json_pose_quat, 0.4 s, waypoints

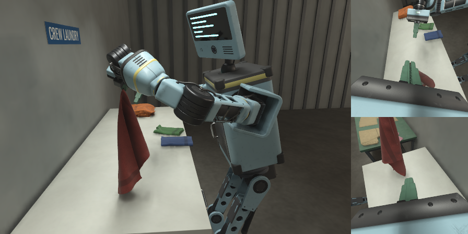R 503 -91 1204, 33 67 -67, 94 -26 21, 0. L 521 139 1320, 11 -78 -61, -90 19 -40, 3. Base. Camera 356 1134 1489, -4 -95 -29, -100 5 -2
{"right": {"position": [0.503, -0.091, 1.204], "rotation": [0.163, -0.700, -0.586, -0.375], "gripper": 0.000}, "left": {"position": [0.521, 0.139, 1.320], "rotation": [0.191, 0.498, -0.748, 0.396], "gripper": 0.003}, "base": [0.000, 0.000, 0.000]}

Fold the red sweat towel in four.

{"left": {"rotation": [0.191, 0.498, -0.747, 0.396], "gripper": 0.000}}
